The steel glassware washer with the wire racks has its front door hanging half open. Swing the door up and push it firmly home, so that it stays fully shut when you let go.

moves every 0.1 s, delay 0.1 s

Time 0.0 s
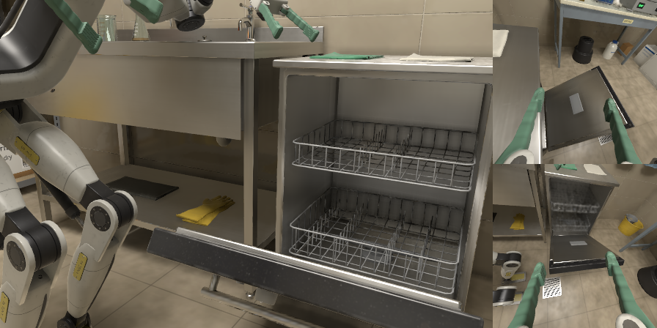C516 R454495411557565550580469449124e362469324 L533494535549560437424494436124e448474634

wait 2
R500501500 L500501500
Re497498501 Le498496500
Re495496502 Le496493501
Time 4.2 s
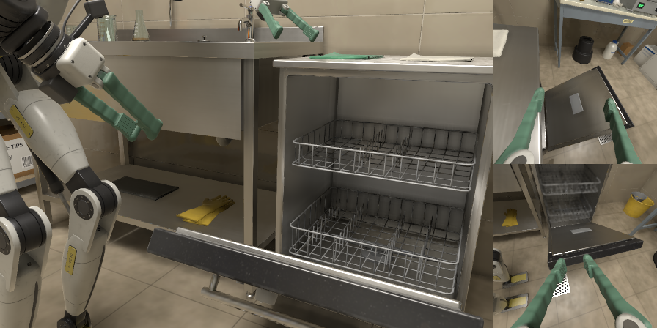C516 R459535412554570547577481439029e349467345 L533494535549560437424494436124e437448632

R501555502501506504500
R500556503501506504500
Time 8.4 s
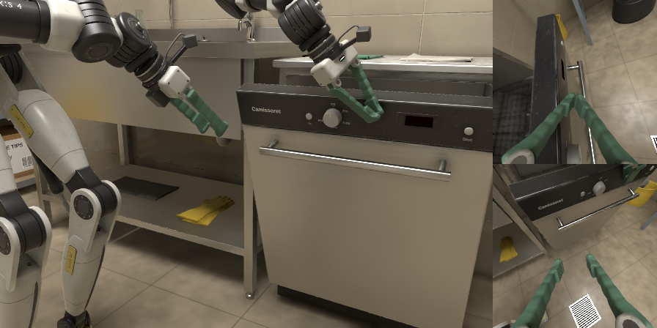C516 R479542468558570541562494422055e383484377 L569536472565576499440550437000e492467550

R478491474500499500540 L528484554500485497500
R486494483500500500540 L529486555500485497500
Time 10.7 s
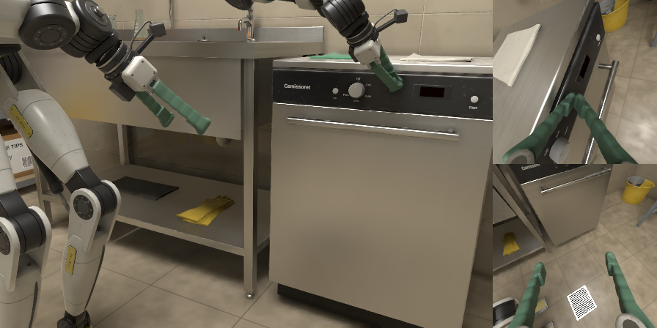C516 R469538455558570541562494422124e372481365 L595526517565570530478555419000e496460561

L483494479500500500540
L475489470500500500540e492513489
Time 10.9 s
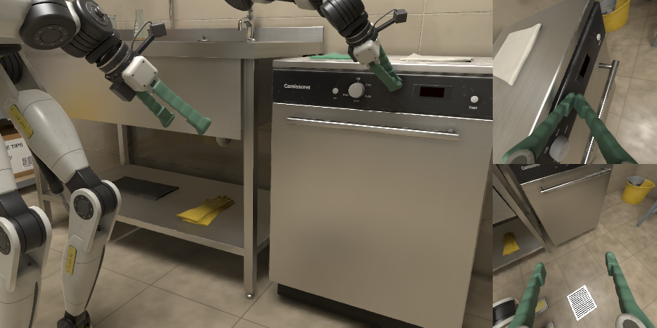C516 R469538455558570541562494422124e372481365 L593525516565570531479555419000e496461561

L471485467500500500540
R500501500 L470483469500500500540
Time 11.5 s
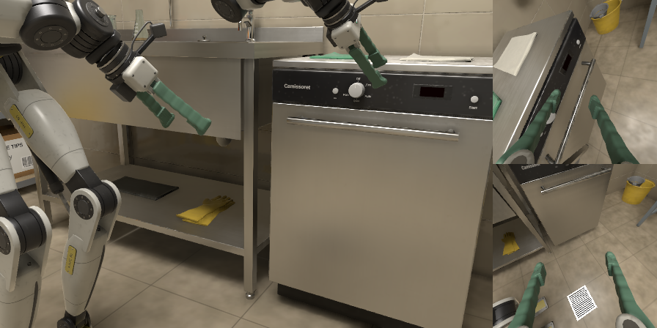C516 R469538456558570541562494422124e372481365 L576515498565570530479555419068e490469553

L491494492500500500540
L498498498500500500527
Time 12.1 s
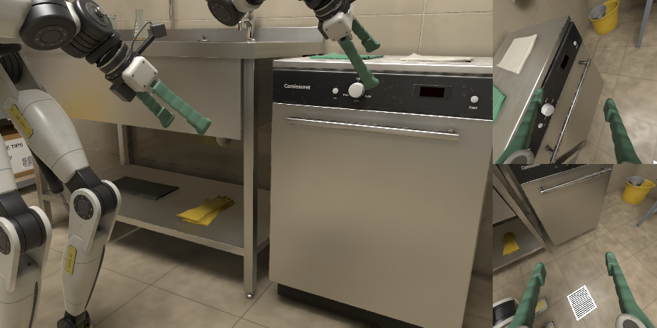C516 R469538455558570541562494422124e372481365 L571512494565570530479555419124e488471551

hold
hold
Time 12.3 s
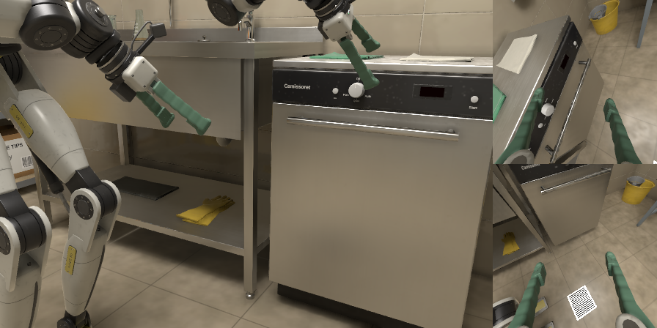C516 R469538455558570541562494422124e372481365 L571512494565570530479555419124e489471551

hold
hold
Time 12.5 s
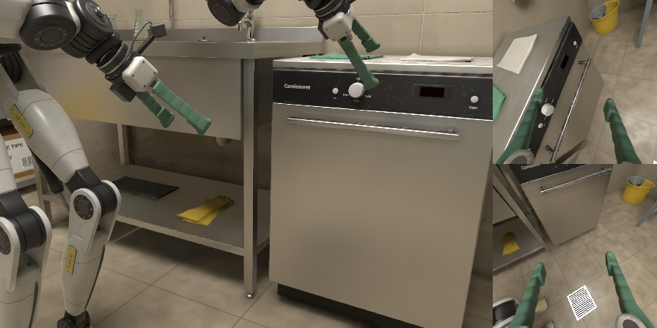C516 R469538455558570541562494422124e372481365 L572512494565570530479555419124e489471551

hold
hold
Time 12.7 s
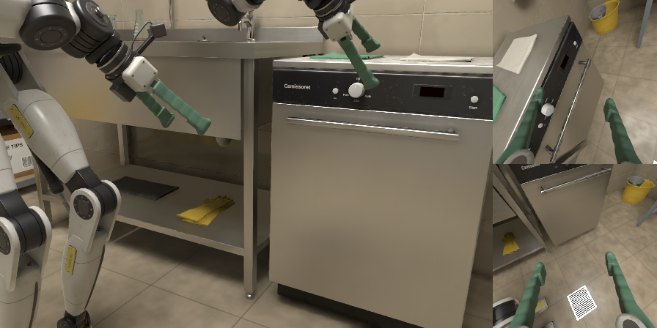C516 R469538455558570541562494422124e372481365 L572512494565570530479555419124e489471551

done
